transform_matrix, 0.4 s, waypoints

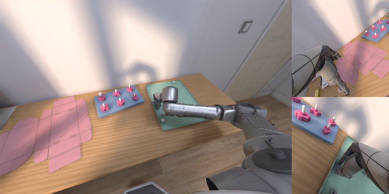R 588 -221 22, 0 -1 -100, 100 1 0, 4, tips 16 34 135, 17 61 136, 7 47 73, -11 44 65. L 380 500 325, 0 0 -100, -100 0 0, 104, tips 9 10 133, 25 -112 135, 7 -113 135, -11 -113 131. Base. Head -15 44. Camera 132 -20 596, 69 -18 -70, -26 -97 0
right matrix: -0.010 1.000 -0.003 0.588 1.000 0.010 -0.006 -0.221 -0.006 -0.003 -1.000 0.022; gripper: 0.004; thumb: 0.016 0.034 0.135; index: 0.017 0.061 0.136; middle: 0.007 0.047 0.073; ring: -0.011 0.044 0.065
left matrix: 0.000 -1.000 -0.002 0.380 -1.000 0.000 -0.002 0.500 0.002 0.002 -1.000 0.325; gripper: 0.104; thumb: 0.009 0.010 0.133; index: 0.025 -0.112 0.135; middle: 0.007 -0.113 0.135; ring: -0.011 -0.113 0.131
base: 0.000 0.000 0.000
head: -0.259 0.774

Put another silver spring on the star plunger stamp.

right matrix: -0.010 1.000 -0.002 0.605 1.000 0.010 -0.006 -0.199 -0.006 -0.002 -1.000 0.084; gripper: 0.000; thumb: 0.016 0.040 0.133; index: 0.018 0.055 0.134; ring: -0.011 0.045 0.064
left matrix: 0.000 -1.000 -0.001 0.380 -1.000 0.000 -0.001 0.500 0.001 0.001 -1.000 0.325
